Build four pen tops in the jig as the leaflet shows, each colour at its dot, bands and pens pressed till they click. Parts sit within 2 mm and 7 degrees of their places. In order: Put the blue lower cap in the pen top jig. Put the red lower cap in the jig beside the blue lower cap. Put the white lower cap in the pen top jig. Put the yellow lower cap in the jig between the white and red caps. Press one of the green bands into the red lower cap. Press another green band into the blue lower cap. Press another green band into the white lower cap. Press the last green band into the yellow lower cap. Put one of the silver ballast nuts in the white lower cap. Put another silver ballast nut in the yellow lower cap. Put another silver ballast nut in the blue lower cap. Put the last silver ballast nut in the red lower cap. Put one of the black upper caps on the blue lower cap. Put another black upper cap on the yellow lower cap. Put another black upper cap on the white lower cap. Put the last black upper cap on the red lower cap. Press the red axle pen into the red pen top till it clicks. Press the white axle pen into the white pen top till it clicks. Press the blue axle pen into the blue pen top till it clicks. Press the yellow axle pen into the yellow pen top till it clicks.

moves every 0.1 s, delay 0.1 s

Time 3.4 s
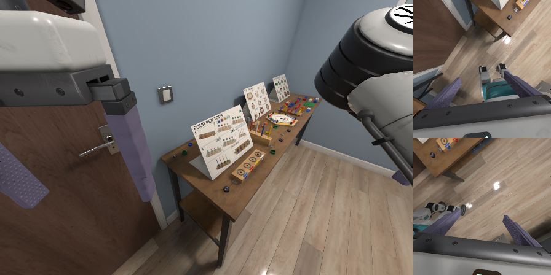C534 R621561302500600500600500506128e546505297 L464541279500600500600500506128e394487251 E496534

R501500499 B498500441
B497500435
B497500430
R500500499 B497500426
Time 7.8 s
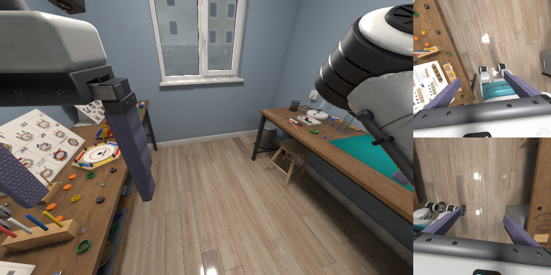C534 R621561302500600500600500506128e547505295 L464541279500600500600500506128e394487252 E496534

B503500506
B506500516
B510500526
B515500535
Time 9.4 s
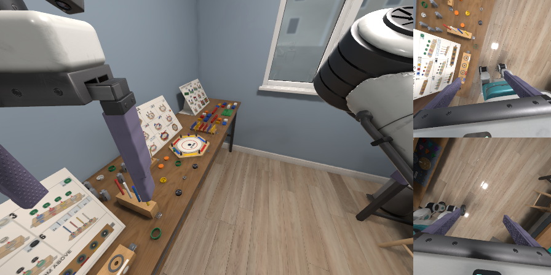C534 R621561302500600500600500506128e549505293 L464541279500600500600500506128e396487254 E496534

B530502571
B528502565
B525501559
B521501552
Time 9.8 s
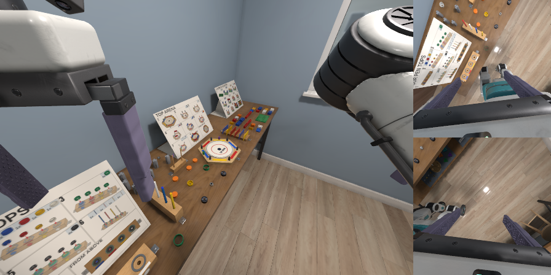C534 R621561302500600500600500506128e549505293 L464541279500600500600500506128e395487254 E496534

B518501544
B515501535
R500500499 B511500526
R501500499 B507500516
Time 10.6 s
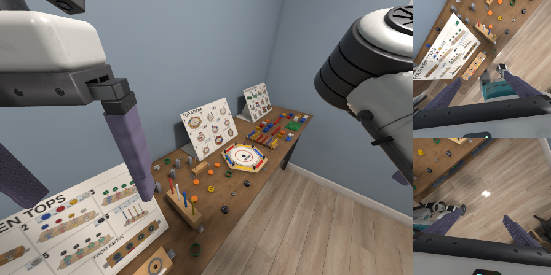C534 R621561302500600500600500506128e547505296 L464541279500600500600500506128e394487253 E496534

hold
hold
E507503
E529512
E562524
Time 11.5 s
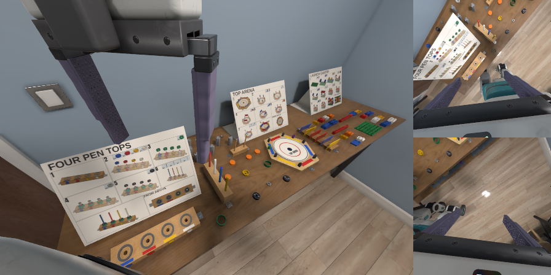C543 R640558250500600500594500466128e569502273 L486538291500600500594500466128e412484294 E520543

E557522
hold
hold
hold
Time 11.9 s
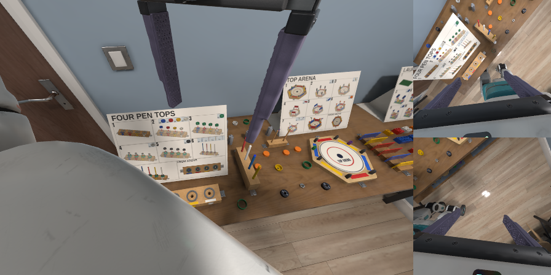C549 R640556215500600500583500444128e577500256 L501536293500600500583500444128e431482315 E534549

hold
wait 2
L496503506500500500460
L491506514500500500460
L483511526500499500460
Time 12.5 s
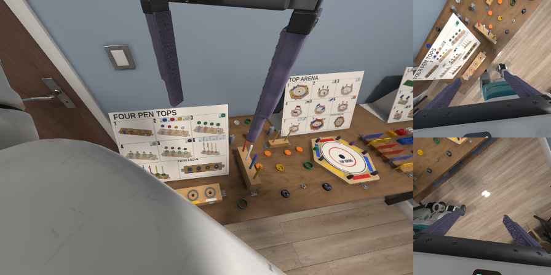C549 R640556215500600500582500443128e577500256 L501537294500600500582500443128e430483316 E534549

L478515536501498500500e473522509
L475517541501497500500e470525507
L474517542502496500460e471527506
L475518543502496499460e473528505
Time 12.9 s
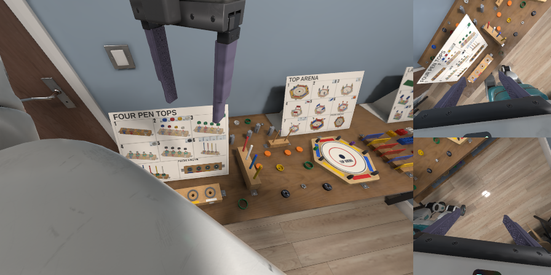C549 R640556215500600500582500443128e578500255 L492543308501600500584500445088e420492320 E534549

L475519544502496499475e475527503
L476519543502496500500e478526502
L477520543503496500500e481524500
L478521544503495500500
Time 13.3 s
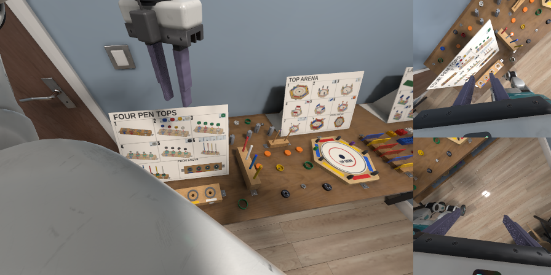C549 R640556215500600500582500443128e578500255 L480552329502600502587499451044e406507322 E534549

L478522544503495499500
L478523543502496499500
L479525542502496500500
L480528540503495500500
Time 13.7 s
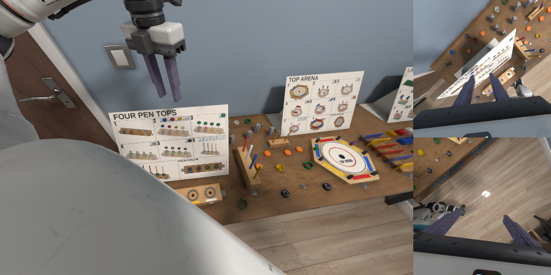C549 R640556215500600500582500443128e578500255 L472561346503600504590499456044e401515321 E534549

L479530539503494500500
L479531538503494499500
L479533536503494499500e492512496
L479535534503493500500e494510497
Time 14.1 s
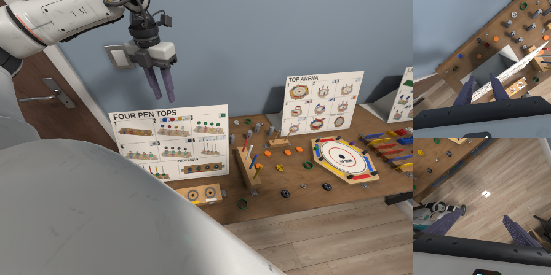C549 R640556215500600500582500443128e578500255 L461576365503600507594499465044e397524320 E534549

L479536532503492500500e496509498
L478538530503493500500
L479539529503493499500
L480541527502492499500
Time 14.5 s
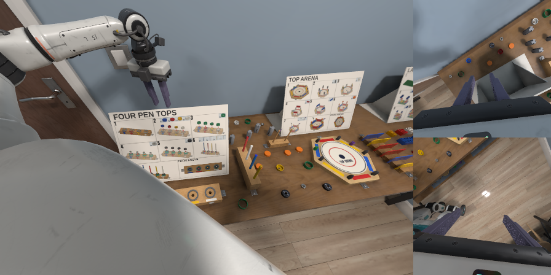C549 R640556215500600500582500443128e578500255 L453590376502599510597500474044e395527320 E534549

L481542525503492500500
L483544522503493500500
L484546520503494499500e503513505
L487548517502495499500e506512506
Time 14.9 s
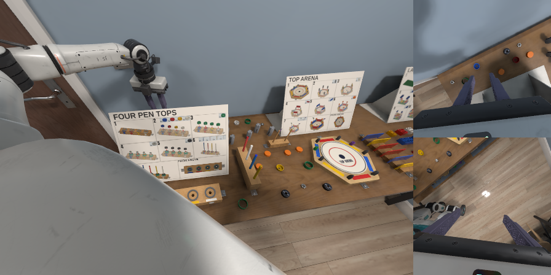C549 R640556215500600500582500443128e578500255 L444609387502599512599500485044e396530321 E534549

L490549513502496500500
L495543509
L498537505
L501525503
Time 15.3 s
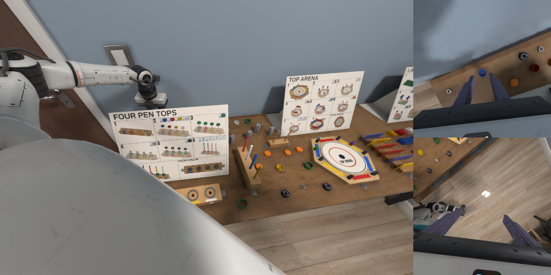C549 R640556215500600500582500443128e578500255 L439629392501599514600501490044e400535324 E534549

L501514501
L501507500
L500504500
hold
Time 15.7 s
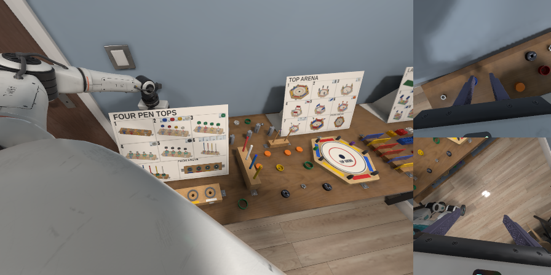C549 R640556215500600500582500443128e578500255 L439637393501599515600500490044e403537326 E534549

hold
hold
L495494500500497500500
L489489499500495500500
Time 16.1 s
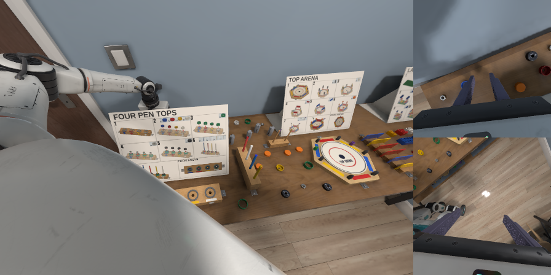C549 R640556215500600500582500443128e578500255 L439638393501599515600500490044e403537326 E534549

L482493497500496499500
L479501496500498499500
L483506498500499500500
L489507500
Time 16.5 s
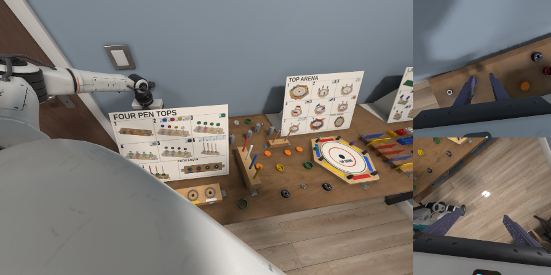C549 R640556215500600500582500443128e578500255 L431636392501599515600499496044e398537322 E534549

L494505500
L497503500
hold
hold
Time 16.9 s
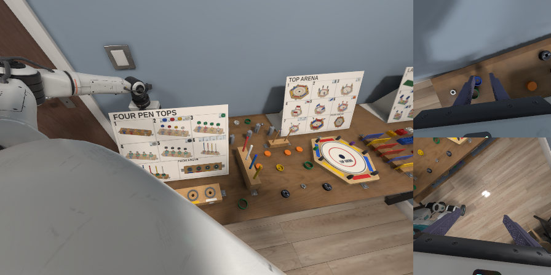C549 R640556215500600500582500443128e578500255 L429637392501599515600500496044e397537322 E534549

L500500500
hold
L499500500500499500500
L495498499
L491497498
L491499498
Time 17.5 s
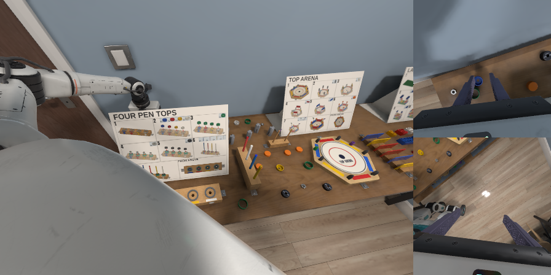C549 R640556215500600500582500443128e577500255 L428637392501599515600500497044e397537322 E534549

L493502498500501500500
L496502498
L498501499
L499501500
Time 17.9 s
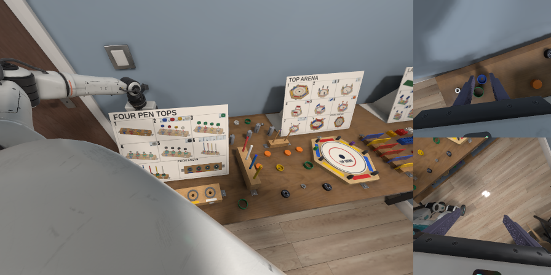C549 R640556215500600500582500443128e578500255 L425637391501599515600500496044e395537320 E534549

hold
L500500500
hold
L500500500
L500505500
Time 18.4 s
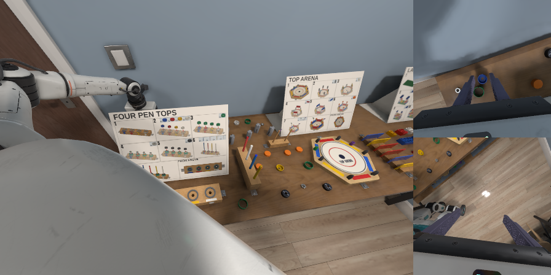C549 R640556215500600500582500443128e578500255 L425638391501599515600500496044e395538320 E534549

L500509499
L500508500
L500505500
L500502500
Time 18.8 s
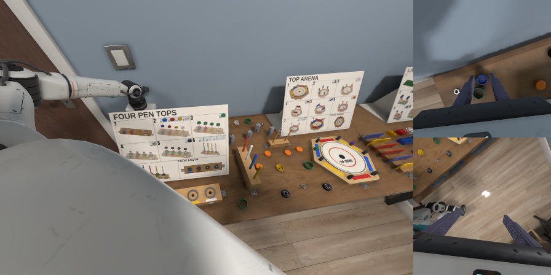C549 R640556215500600500582500443128e578500255 L425641391501599515600500496044e396538321 E534549

hold
L500500500500500500460
L500500500500500500460
L500500500500500500460
L500500500500500500467
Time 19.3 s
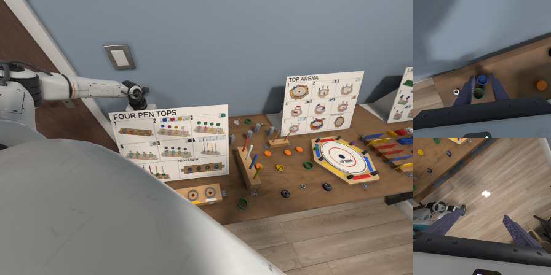C549 R640556215500600500582500443128e578500255 L425641391501599515600500496029e396538321 E534549

hold
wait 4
L500491500
L500481500
L501468499500501500500
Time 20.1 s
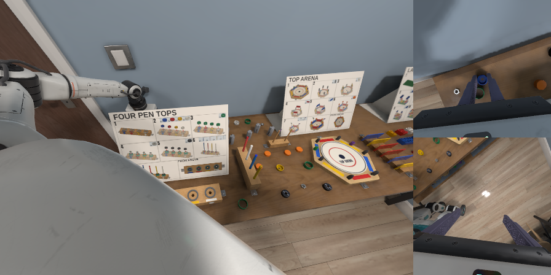C549 R640556215500600500582500443128e578500255 L425640390501599515600500496029e395538320 E534549

L502457498500502500500
L504450496500503500500
L507449494499504500500
L510450491499505501500
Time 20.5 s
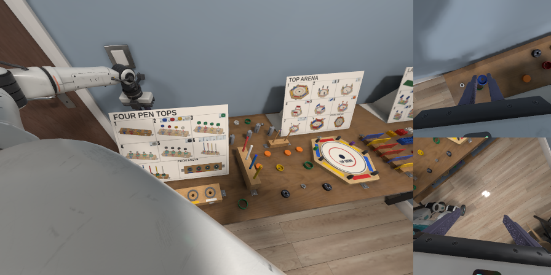C549 R640556215500600500582500443128e578500255 L426622390501599516600500494029e390536315 E534549

L512451489499506501500
L515452485499507500500
L519454482499507500500
L523457480499506500500
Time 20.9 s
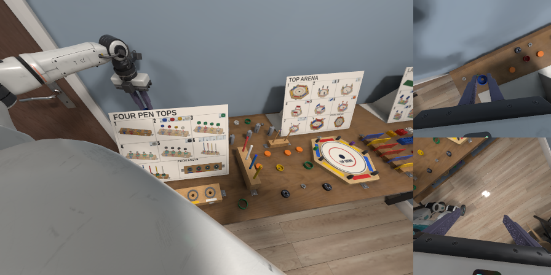C549 R640556215500600500582500443128e578500255 L432597384503599516599500484029e387535312 E534549

L526460478499506500500
L529464474499506500500
L531468472499506500500
L534472470499507500500
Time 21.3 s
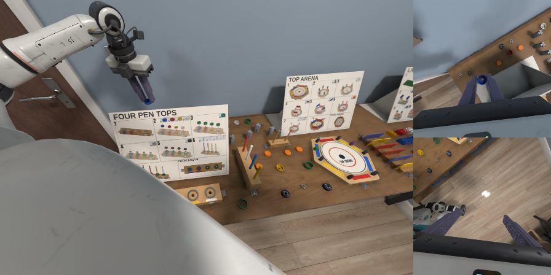C549 R640556215500600500582500443128e578500255 L442582375504599515597500476029e388534313 E534549

L535476469499507500500
L537479468499507500500e511487510
L539481467499507499500e513484511
L539485466499507499500
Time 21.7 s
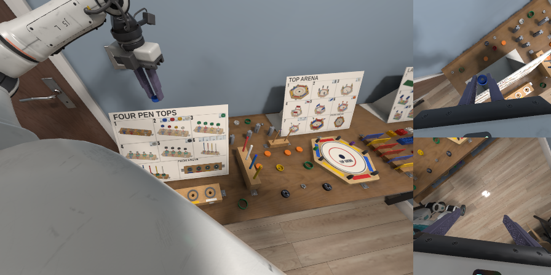C549 R640556215500600500582500443128e578500255 L457571362505599515594501466029e392530317 E534549

L540490466499508500500
L541495466499509500500
L541500466499510499500
L541504465499510499500e524483513
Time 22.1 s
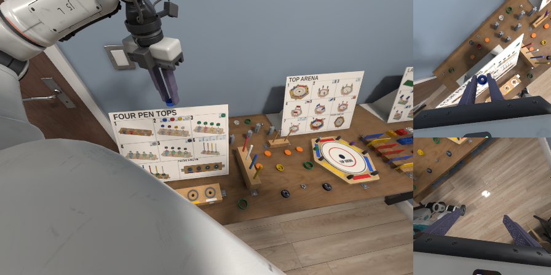C549 R640556215500600500582500443128e578500255 L474566347506599514590501455029e400523323 E534549

L541506465499510499500
L540508465499510499500
L540511465499511499500
L539513465500511499500
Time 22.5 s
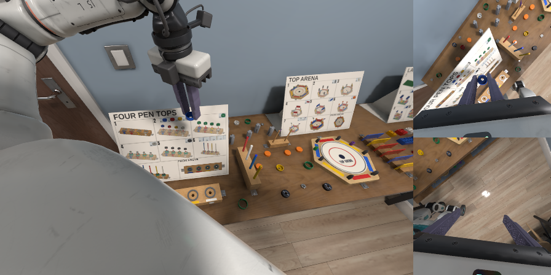C549 R640556215500600500582500443128e577500255 L491568332508599513582501443029e412516329 E534549

L538515465500511499500e540488511
L537519466499512499500e541490509
L536523467499511499500
L533529470499511499500
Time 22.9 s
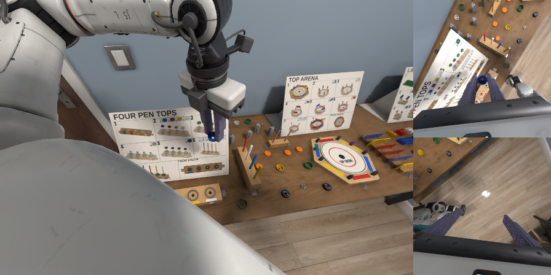C549 R640556215500600500582500443128e577500256 L508575316510599511571501429029e430511334 E534549

L529535473499511499500
L525540477499510499500
L521545481500509499500e534516504
L516548486500507499500
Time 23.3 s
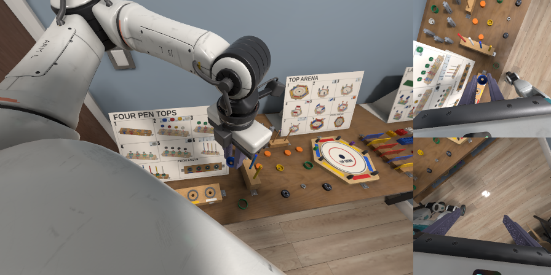C549 R640556215500600500582500443128e577500255 L520590304512599509559500419029e449514337 E534549

L511549490500505499500
L506545494500503499500
L503539497500502499500
L502527499
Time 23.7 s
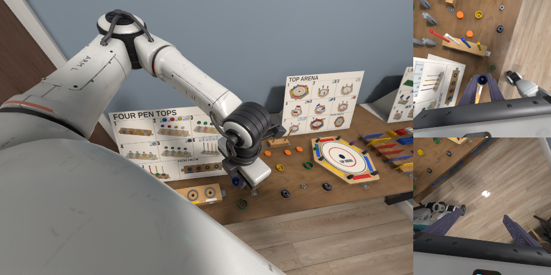C549 R640556215500600500582500443128e577500255 L525610299513599508552500415029e459524338 E534549

L501516500
L500507500500500500500
hold
hold
